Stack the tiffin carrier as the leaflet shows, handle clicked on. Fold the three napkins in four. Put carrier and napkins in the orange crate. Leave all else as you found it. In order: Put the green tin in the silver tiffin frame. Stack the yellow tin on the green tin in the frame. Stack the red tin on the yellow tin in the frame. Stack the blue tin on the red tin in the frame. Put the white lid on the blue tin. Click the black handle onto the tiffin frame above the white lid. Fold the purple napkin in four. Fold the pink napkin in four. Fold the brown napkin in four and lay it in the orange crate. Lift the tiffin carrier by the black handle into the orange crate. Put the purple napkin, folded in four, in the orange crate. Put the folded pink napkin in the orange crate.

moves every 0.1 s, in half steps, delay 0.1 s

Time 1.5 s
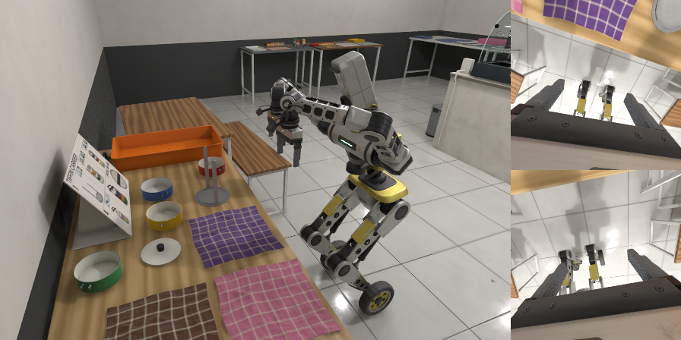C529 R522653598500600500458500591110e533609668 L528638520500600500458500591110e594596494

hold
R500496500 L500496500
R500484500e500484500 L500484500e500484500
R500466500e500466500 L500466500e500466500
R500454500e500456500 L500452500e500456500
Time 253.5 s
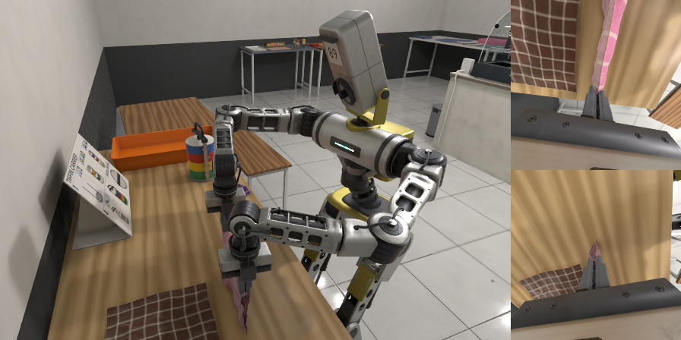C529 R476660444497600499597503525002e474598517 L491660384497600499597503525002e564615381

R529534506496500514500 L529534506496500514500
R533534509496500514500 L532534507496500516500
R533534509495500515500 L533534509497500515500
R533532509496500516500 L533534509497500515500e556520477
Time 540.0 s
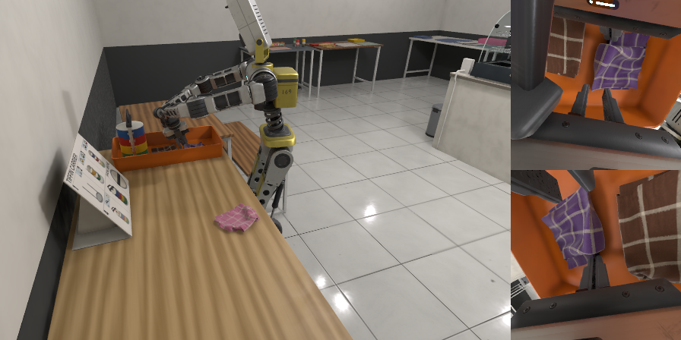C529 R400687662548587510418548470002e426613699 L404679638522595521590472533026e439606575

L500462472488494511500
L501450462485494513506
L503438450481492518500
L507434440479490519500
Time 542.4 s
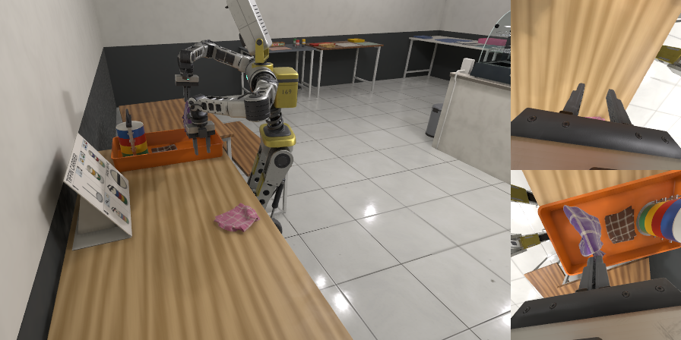C529 R410622656490599496406489468002e430569729 L441652563500600500592500540041e499590522

R508426486496500509500e515458494
R507438489498500508500
R504454491497500506500
R503468494498500504500
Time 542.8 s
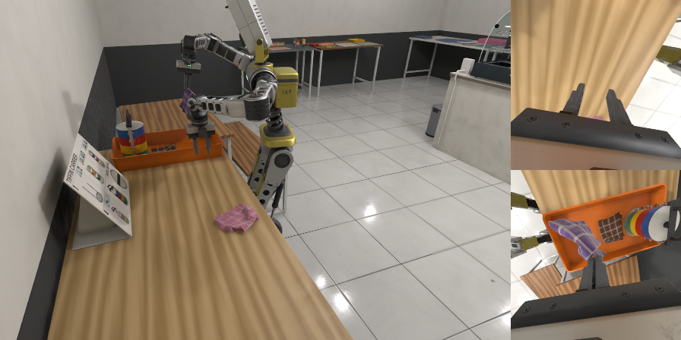C529 R412606654483598493407481468002e433561728 L441652563500600500592500540041e499589522

R501484497
hold
R500500500
R500500500
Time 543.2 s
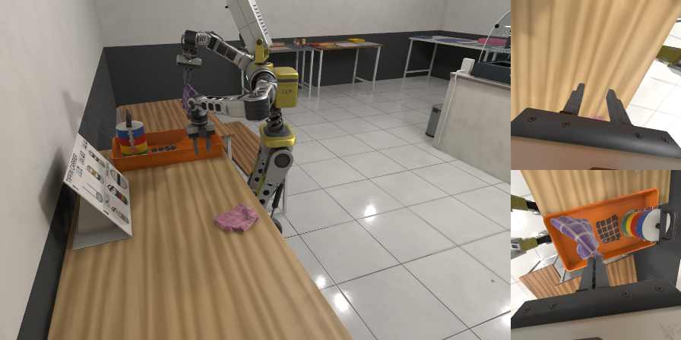C529 R412601653481598492407480468002e434559728 L441652563500600500592500540041e499589522

hold
hold
hold
hold
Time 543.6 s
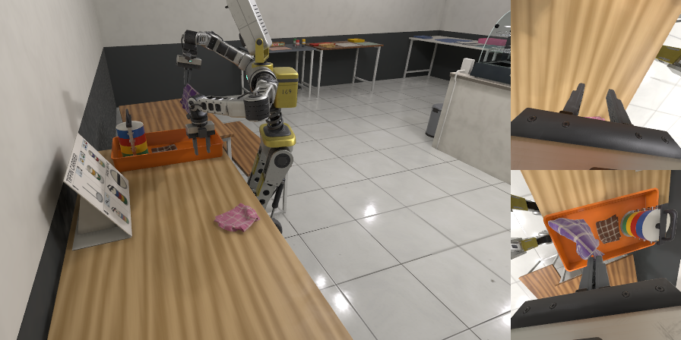C529 R412601653481598492407480468002e434559728 L441652563500600500592500540041e499589522

hold
hold
hold
hold
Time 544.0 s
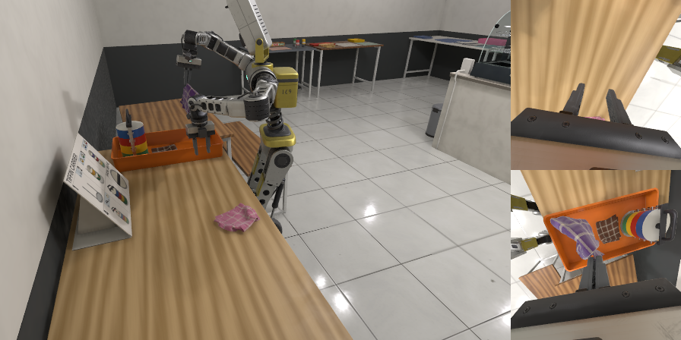C529 R412601653481598492407480468002e434559728 L441652563500600500592500540041e499589522

hold
hold
hold
hold
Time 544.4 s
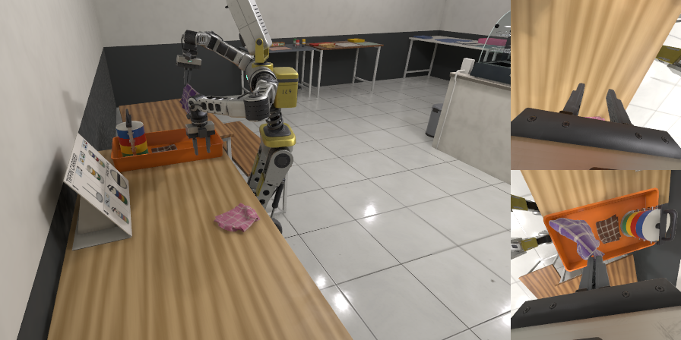C529 R412602653481598492407480468002e434559728 L441652563500600500592500540041e499589522

hold
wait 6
R503516498501500497500
R508534498503498494500
R511554496505498488500
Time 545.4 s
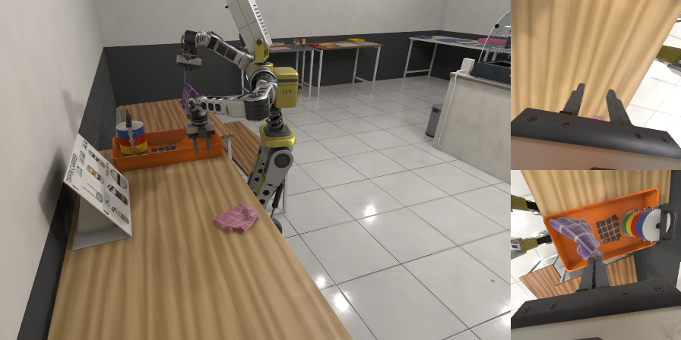C529 R412603653482598492407480468002e433560727 L441652563500600500592500540041e499589522

R513566495507496484500
R515574494506496483500e484530484
R515572494506496483500e485530486
R513558495505498485500e487526485
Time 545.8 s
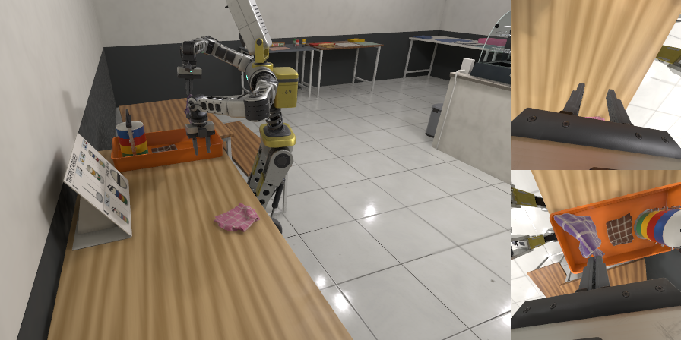C529 R415616652492600496407492465002e430566725 L441652563500600500592500540041e499590522

R510542497504498491500
R505522497501500495500
R502506499
R500500500500500500500
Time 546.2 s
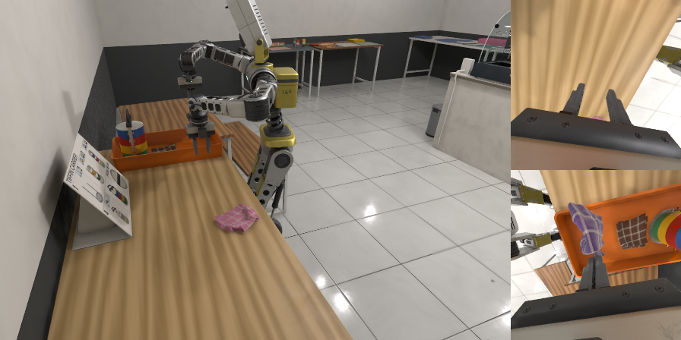C529 R417625651500600499407500464002e428570723 L441652563500600500592500540041e499590522

hold
hold
B500500504
B500500512
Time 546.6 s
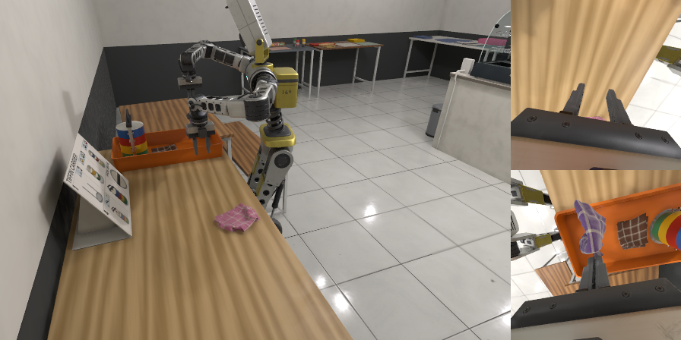C529 R417625651500600500407500464002e428570723 L441652563500600500592500540041e499590522

B500500524
L502500499 B500500537
B500500548
R501498497 L501500497 B500500558
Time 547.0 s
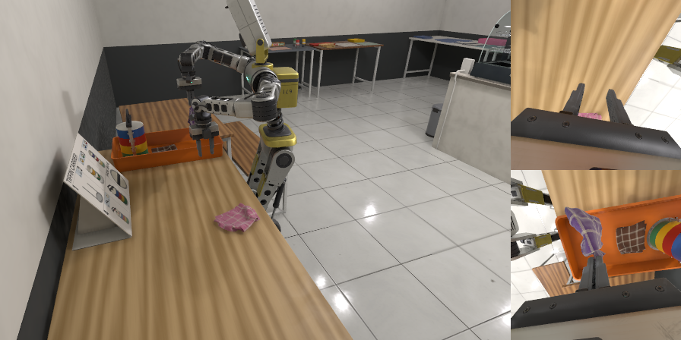C529 R417625644500600499409500458002e423570717 L447652559500600500589500546041e508590521

L501500497 B500500566
L502500499 B500500572
B500500576
B500500578
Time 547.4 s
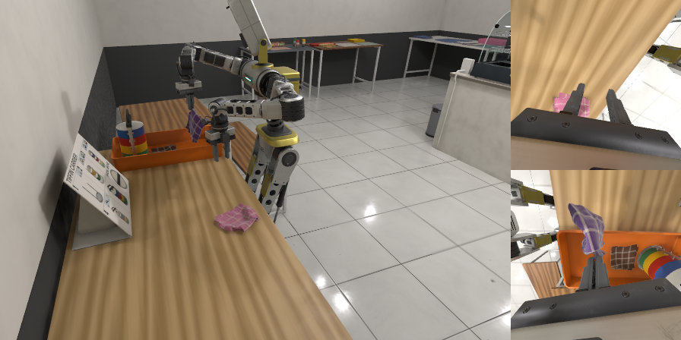C529 R421625626500600500419500442002e413570698 L466652547500600500579500562041e533590522

B500500578
B500500576
B500500573
B500500567
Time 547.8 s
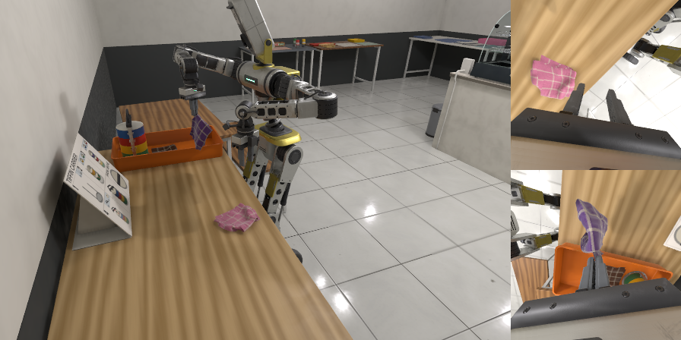C529 R429625605500600500434500425002e405570673 L491652539500600500562500578041e562590529

B500500559
B500500549
B500500538
B500500527
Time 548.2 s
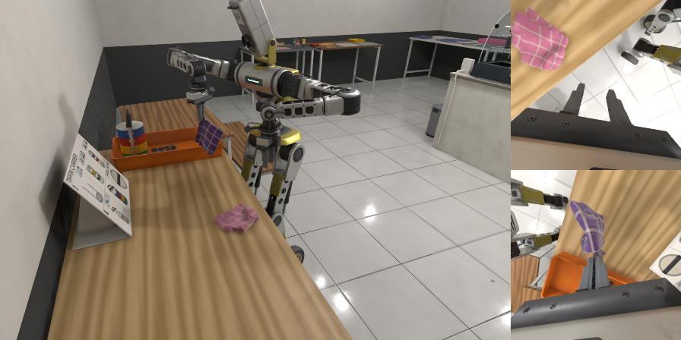C529 R439625590500600500449500414002e403570653 L512652536500600500548500588041e584590540

R498500501 L497500499 B500500514
hold
hold
L498500501
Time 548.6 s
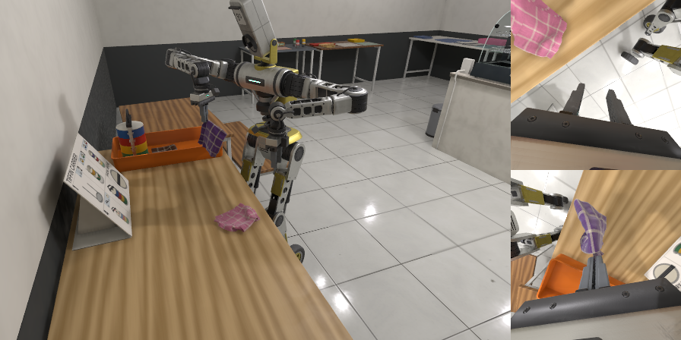C529 R442625586500600500453500412002e403570647 L518652536500600500543500590041e589590543

hold
hold
hold
R500506504500502500500 L492502502
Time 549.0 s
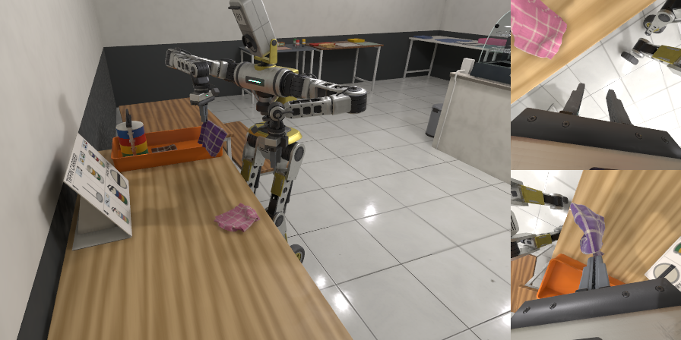C529 R442625586500600500453500412002e403570648 L517652536500600500543500590041e589590543

R503512510502506499500 L484504505
R505518516502510499500 L474506508
R507524519502514499500 L466506513
R508530526503516498500 L456508516500498500500
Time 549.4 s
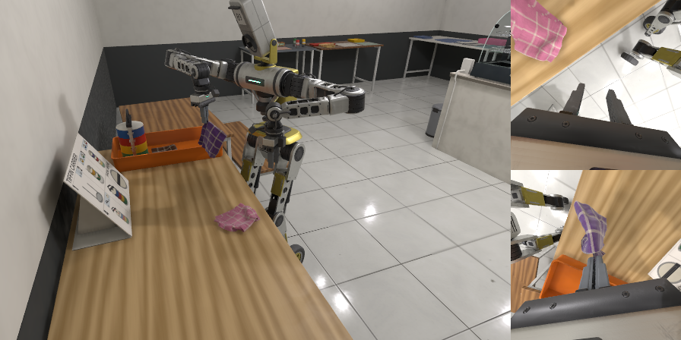C529 R443627588501600500449501414002e402571648 L514653537500600500543500590041e586589541

R509536532502520496500 L448510518
R510538533502522496500 L447512519
R512538532502520496500 L447512519
R511538531503520498500 L448512521500498500500
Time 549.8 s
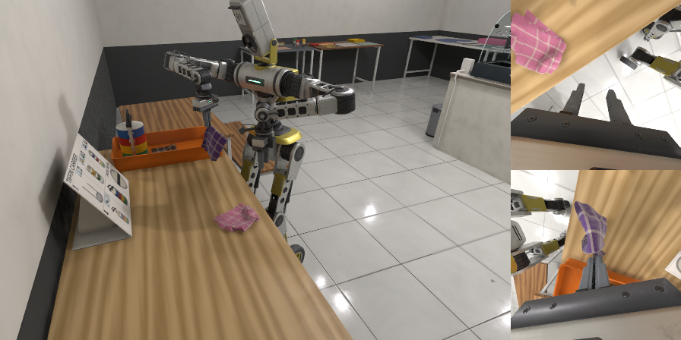C529 R445635595503600502438503422002e400574651 L504655541501600500542500591041e575588536

R511540531503520498500 L449512523500496500500
R507542528504520495500e493512511 L453510523498490501500e447494489
R505544525506518494500 L460508523498484501500e451492491
R501548513508512493500 L466506522500480500500
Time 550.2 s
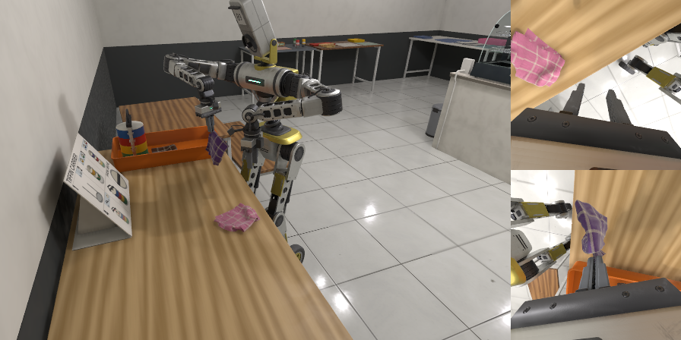C529 R447643601505600504427507432002e398577654 L493658545501600500539500592041e562588532

R497554502510504490500 L469508523501478502500
R489556493511500487500 L472508523501478502500
R486554487509500488500 L472508523500480500500
R482552485507500489500 L474506522500480500500
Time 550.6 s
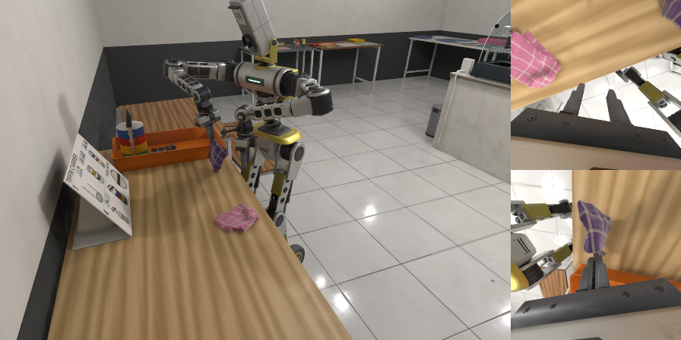C529 R446654602513599510424517437002e397584653 L486659550500600500524500597041e554588531

R479550484508500491500 L475506524500478500500
R477548481508500491500 L475508524500478500500
R474546478507500492500 L472508523500480500500
R471544478505500493500 L472506523500480500500
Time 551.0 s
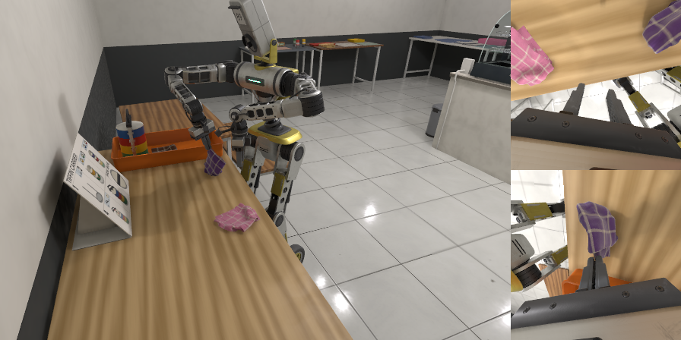C529 R442665598520596517426526438002e398593651 L481661555501600500508500600041e546589531

R470544476505500493500 L475506524500480500500
R472542475506500494500 L475508524500478500500e467498503
R471540473506500494500 L475508524500478500500
R468538472504500495500e517524474 L474506522500480500500
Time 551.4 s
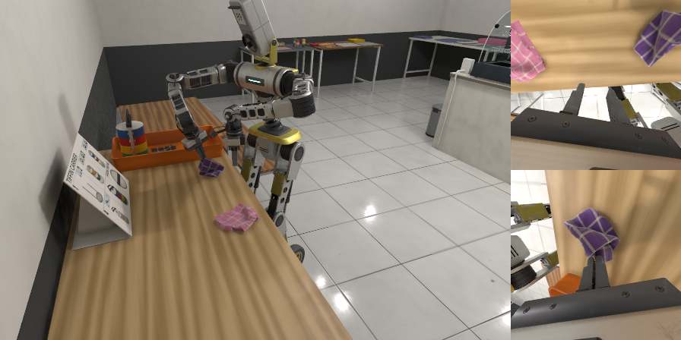C529 R436673594525595520428533439002e400600647 L476662560501600500495500600041e538589531

R466538473504500495500e521524472 L472506523501480502500
R466538473504500495500e523526468 L473508525501480502500
R465536472502500496500 L475508524500480500500
R469530474502500496500 L477506520500482500500
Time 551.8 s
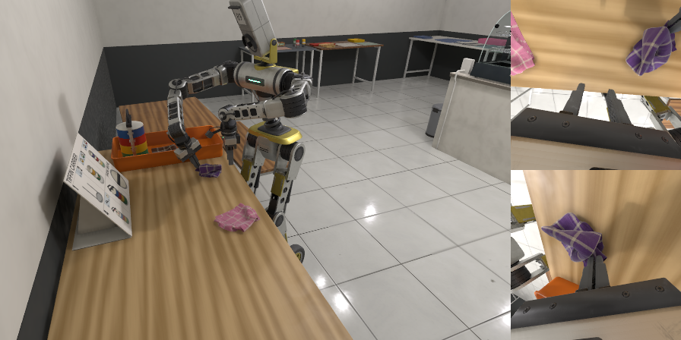C529 R430682588529592524429538440002e405605641 L470663564500600500480500598041e531590532

R473522477 L481504515498484501500
R481518483 L486504512500488500500
R486512487500500500500 L492502509500492500500
R492506493
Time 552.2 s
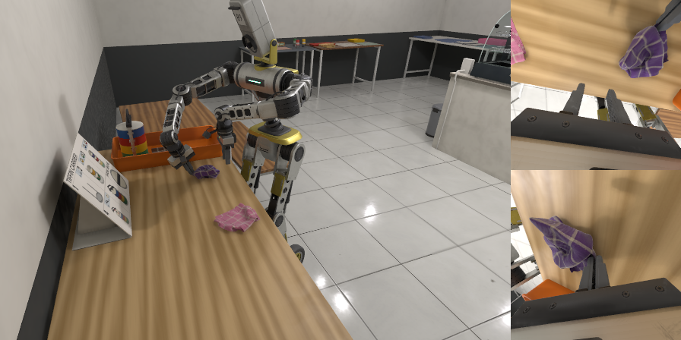C529 R423688583532591526430541441002e410610635 L465665569500600500466500594041e525592534

L498500501
hold
hold
L494502506500496500500
L489504513499492503500
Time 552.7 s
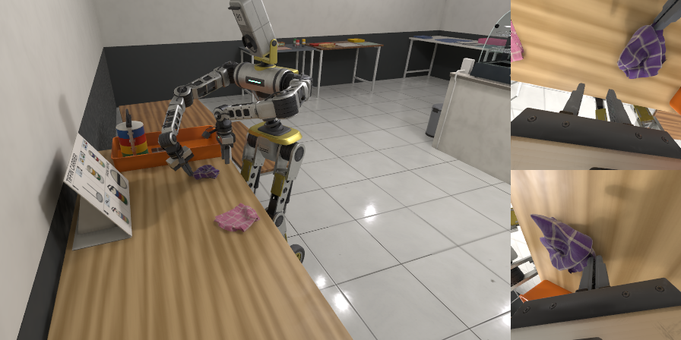C529 R422689582532591526430541441002e411611634 L464665569500600500465500594041e525592534

L482506520496488505500
L476506526496484505497
L468508532494480506500
L462510538493476508500
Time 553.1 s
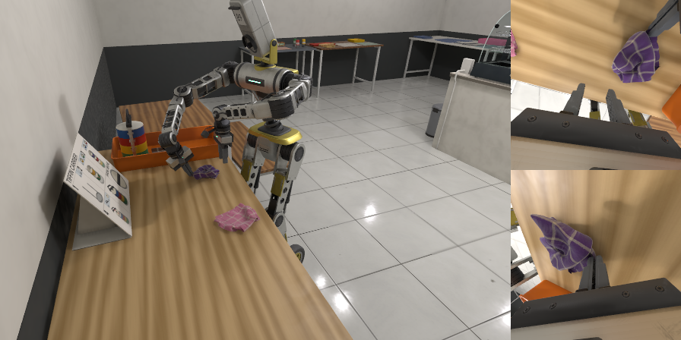C529 R422689582532591526430541441002e411611634 L461666573498600498457501590037e520593536

L460512542493474508500e448502526
L460512542493474508500
L460512539493474508500
L463512540493474508497
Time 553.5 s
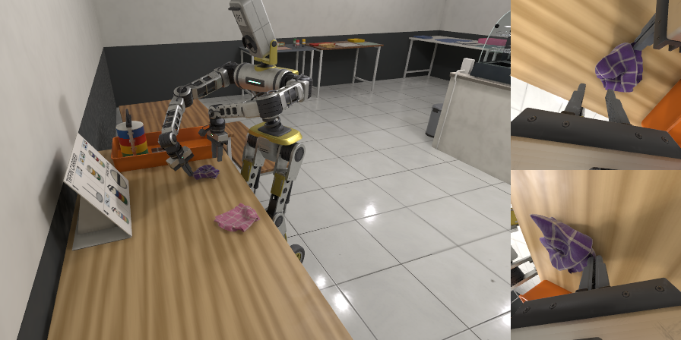C529 R422689582532591526430541441002e411611634 L452669582493599492441503581038e509594541

L463512540493474508500
L461510541493474508500
L461510541493474508500
L461512541493474508500
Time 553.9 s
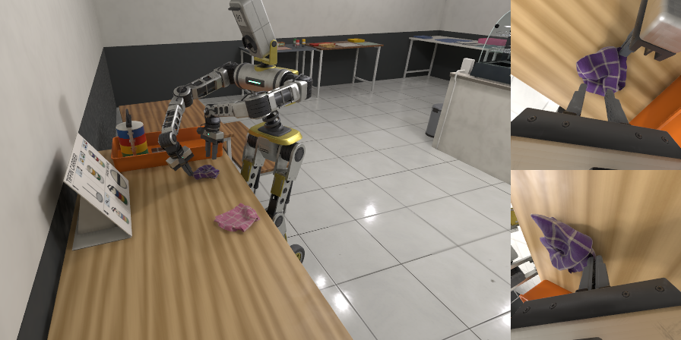C529 R422689582532591526430541441002e411611634 L444671590490598485426502568035e499597549

L462514538493476508500
L465518532493476508500
L475532517
L485542502499494503500e489520520
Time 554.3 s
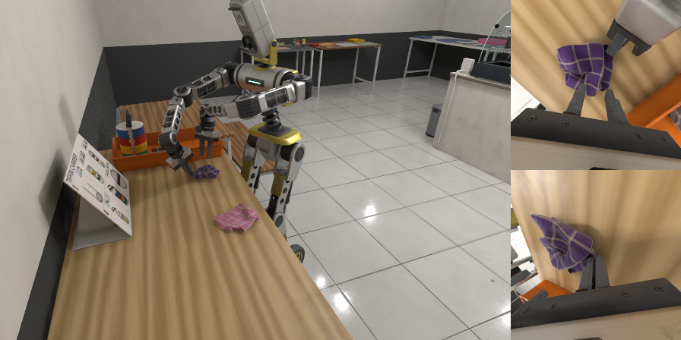C529 R422689582532591526430541441002e411611634 L436674598488597478415501553035e490601559

L492538493
L496528493
L498516497
hold
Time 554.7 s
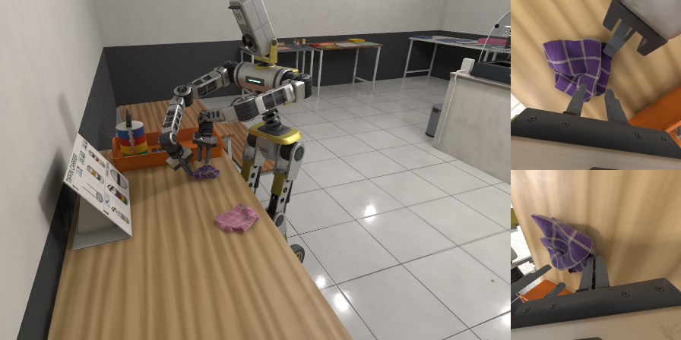C529 R422689582532591526430541441002e411611634 L434682598487597478414500550035e489605561

hold
hold
hold
L503510501
L504520502
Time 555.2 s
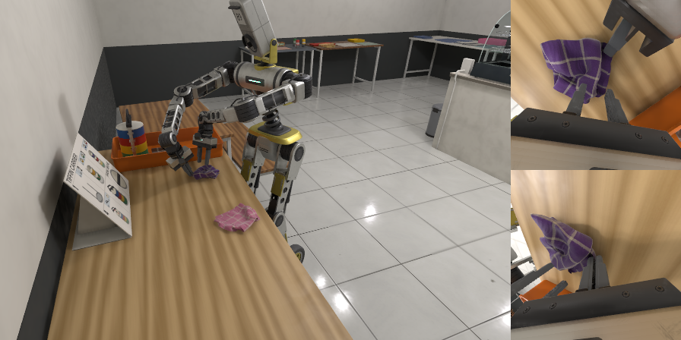C529 R422689582532591526430541441002e411611634 L434682598487597478414500550035e489605561

L502524499
L498520497
L498516497
L499512498
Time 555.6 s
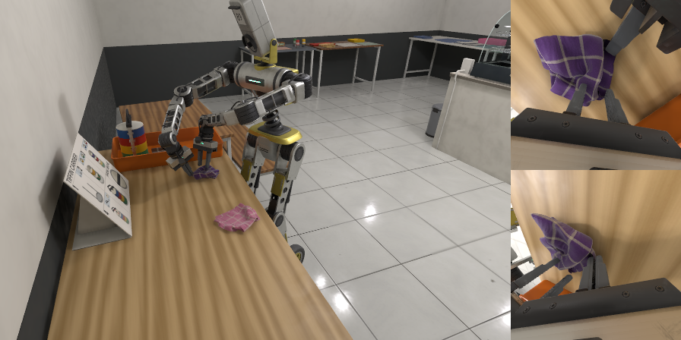C529 R422689582532591526430541441002e411611634 L434687597487597478414500550035e489608562

L499506498
hold
hold
L500500500500500500491
hold
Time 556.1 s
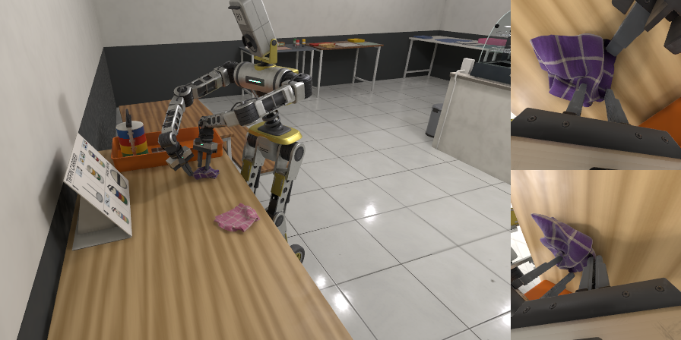C529 R422689582532591526430541441002e411611634 L434688597487597478414500551035e489609562

hold
hold
L500500500500500500492
hold
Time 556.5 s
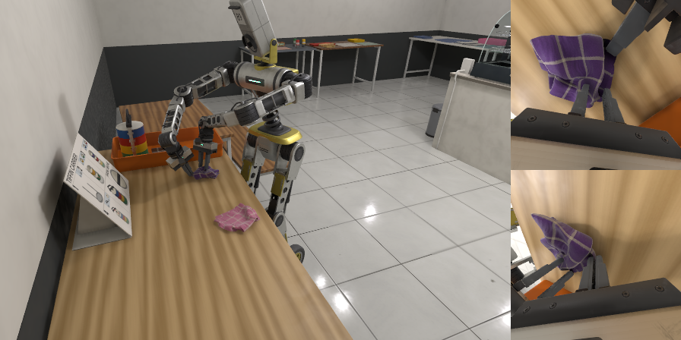C529 R422689582532591526430541441002e411611634 L434688597487597478414500551026e489609562

L500500500500500500492
hold
hold
hold
L500500500500500500497
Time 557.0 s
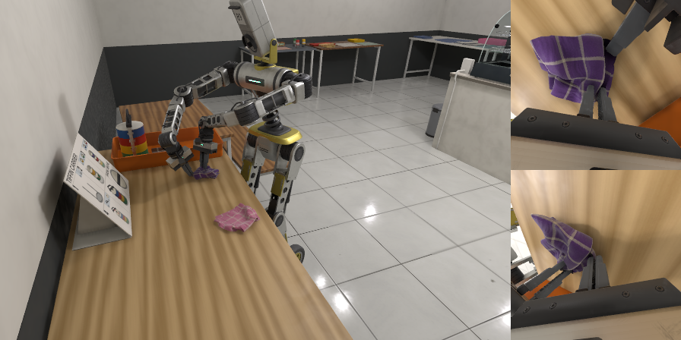C529 R422689582532591526430541441002e411611634 L434688597487597478414500551009e489609562

hold
L500500500500500500495
hold
hold
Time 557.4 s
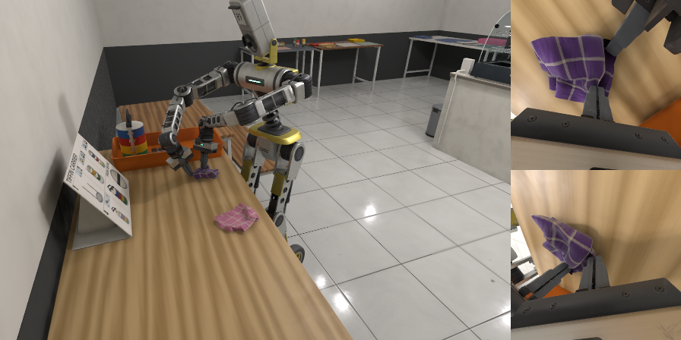C529 R422689582532591526430541441002e411611634 L434688597487597478414500551002e489609562

hold
R501490497 L503490498
R501480495499500503500 L507476496
R502466492498500504500 L513462495
R504458491496500505500 L518454492
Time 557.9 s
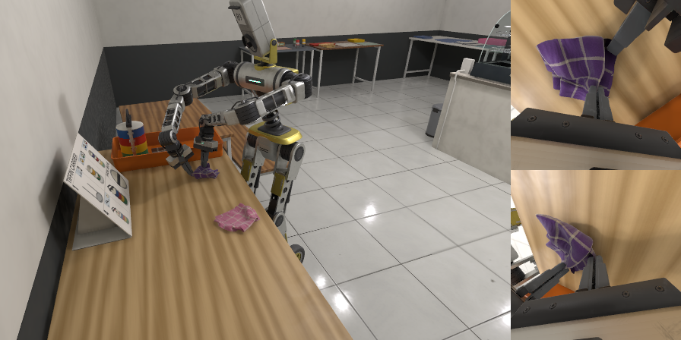C529 R422686581531592525430540441002e411610634 L435685596487597478414500551002e489607561

R505446488494500506500 L528446484499504498500e517460469
R509438483493500508500 L539442475498508497500e525454463
R515434478493500508500 L547446466498512497500e539456452
R518436476493500508500 L555454459500516496500e545460453
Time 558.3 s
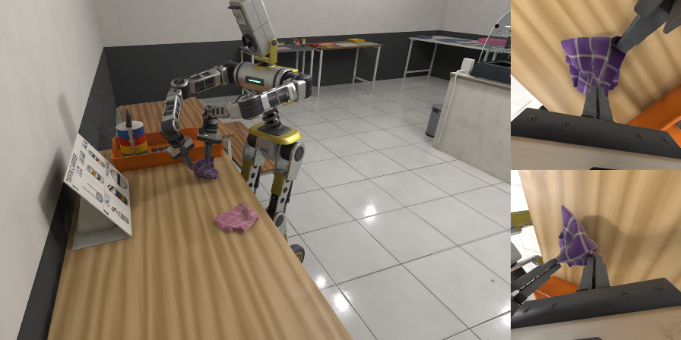C529 R423676579527594522428534439002e408603636 L440675593487596477415501553002e493599555

R519438473492500509500 L557460455499518494500
R521438472492500509500 L557462455497518495500
R523440473492500509500 L556466454497518495500
R525440472492500509500e510458490 L554468450498516497500
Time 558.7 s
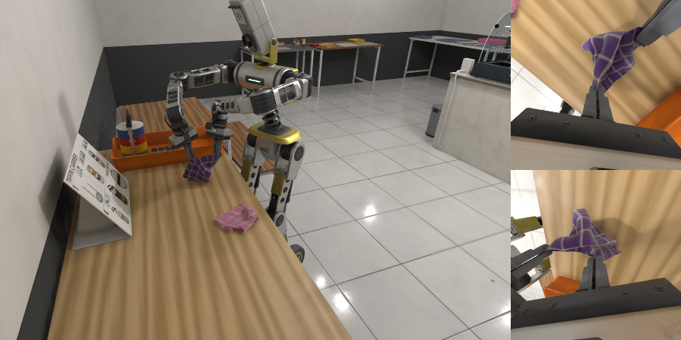C529 R428661572519597515426525438002e408594634 L454665583487597478424504564002e505591544

R527440471493500508500e516456484 L552472447502514499500
R527442471493500508500 L550476443505512501500
R531444470494500506500 L549482441509510504500e600482465
R532446472494500506500 L548486440509508504500
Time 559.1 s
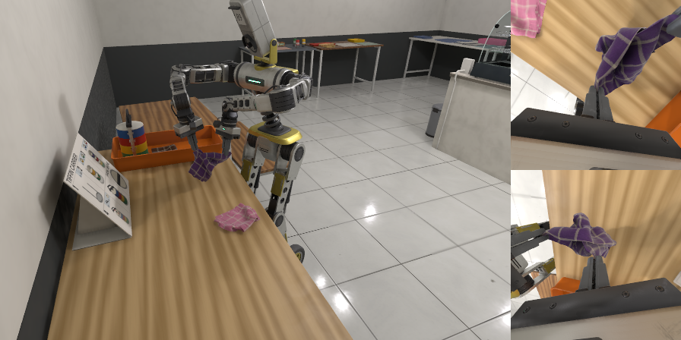C529 R433650567513599511425517436002e411586631 L464659573485597480430503571002e522587535

R534446471495500507500 L547488438509508504500
R535448468495500507500 L547490438509510504500
R537448467494500506500 L546488436509510504500
R536448470494500506500 L546488436509508504500
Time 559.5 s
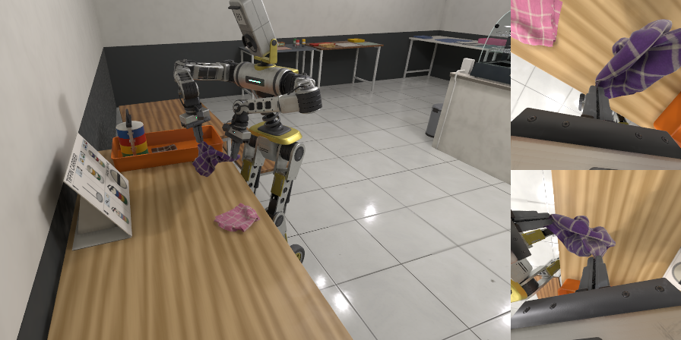C529 R441637560508599506424510436002e416580627 L475656559480597490436495576002e545586531

R536448470494500506500 L547488438509508504500
R536448470495500507500 L547488441509510504500
R532454472495500507500e540470481 L541490446507508505500
R526462478496500505500e535474484 L534492455506506503500
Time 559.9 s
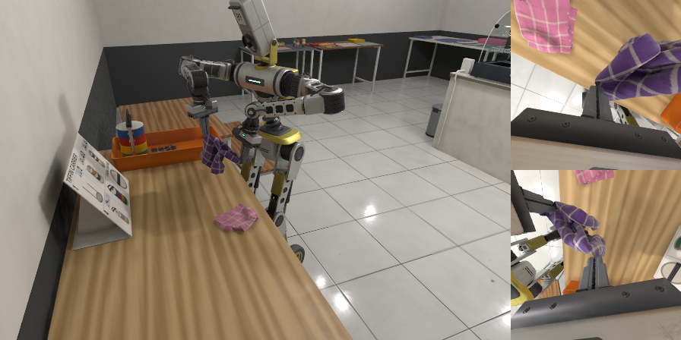C529 R449626554503600502424504436002e424574622 L485654546476597498441488580002e566587533

R519472485497502502500 L524494465505506501500
R513482490497500502500 L516496477503504501500
R506490494 L509498488501502502500
hold
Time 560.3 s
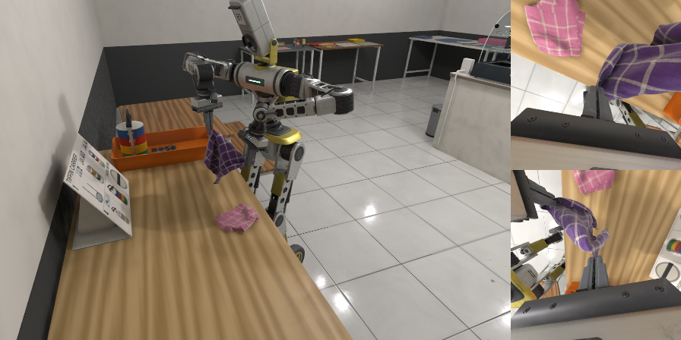C529 R453620551501600500423500436002e430570619 L490652539475597501444484581002e575588536

hold
L498500501
hold
hold
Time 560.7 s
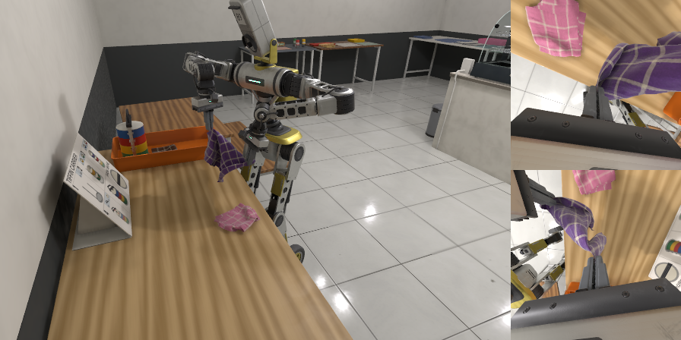C529 R453620550501600500424500436002e430570619 L490652539474597502444484581002e576588536

hold
hold
hold
hold
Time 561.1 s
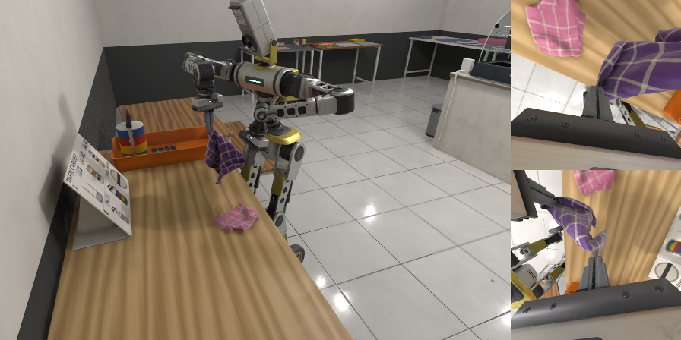C529 R453620550501600500424500436002e430570619 L490652539474597502444484581002e576588536

hold
hold
hold
hold
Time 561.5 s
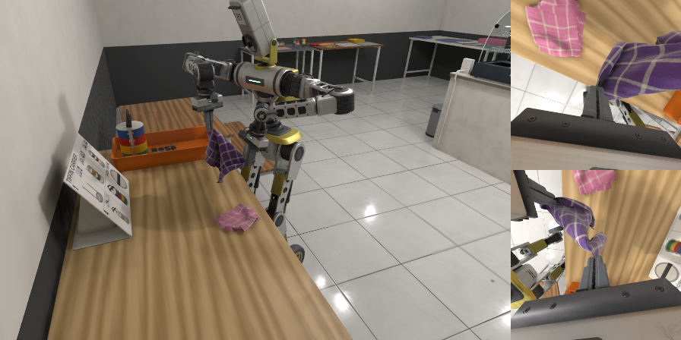C529 R453620550501600500424500436002e430570619 L490652539474597502444484581002e576588536

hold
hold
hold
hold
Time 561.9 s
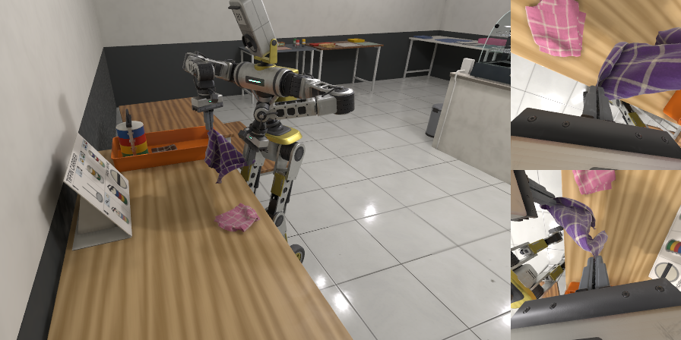C529 R453620550501600500424500436002e430570619 L490652539474597502444484581002e576588536

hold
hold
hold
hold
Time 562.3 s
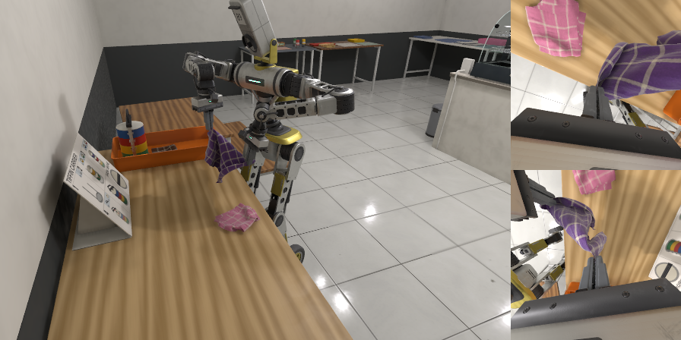C529 R453620550501600500424500436002e430570619 L490652539474597502444484581002e576588536

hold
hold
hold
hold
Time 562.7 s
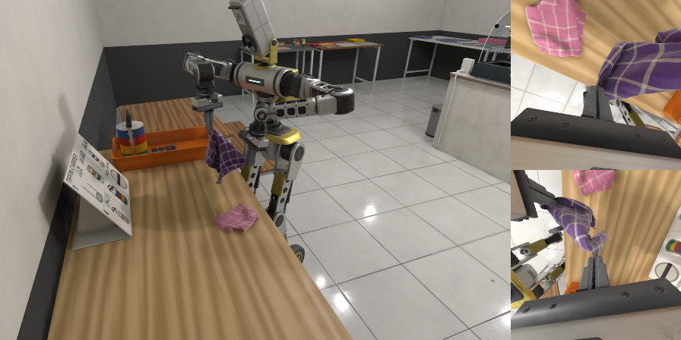C529 R453620550501600500424500436002e430570619 L490652539474597502444484581002e576588536

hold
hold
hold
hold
